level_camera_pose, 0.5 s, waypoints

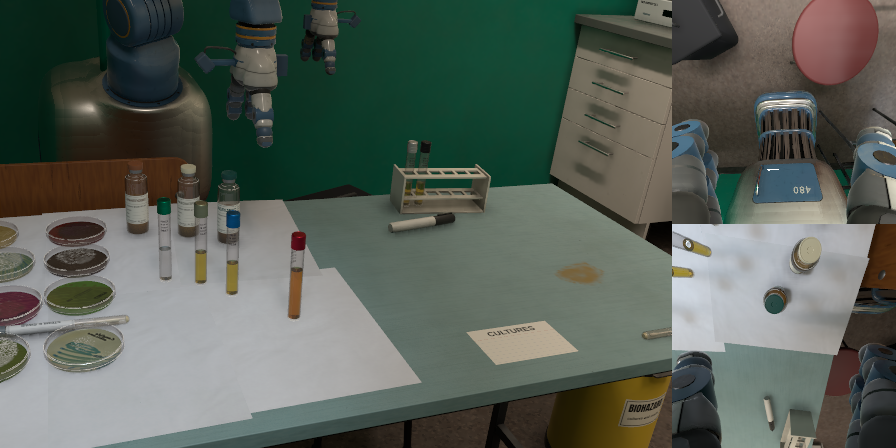R -105 315 1064, 0 100 0, -34 0 94, 115, tips 0 -72 116, 15 70 117, -15 70 117. L -11 334 1668, 0 100 0, 34 0 -94, 115, tips 0 72 116, 15 -71 117, -15 -71 117. Camera 513, 3 41 91, 100 -8 0
R474579516500600500466500594115t500500500i500500500m500500500 L497584667500600500534500406115t500500500i500500500m500500500

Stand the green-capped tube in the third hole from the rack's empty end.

R474590516 L497595667500600500534500406115
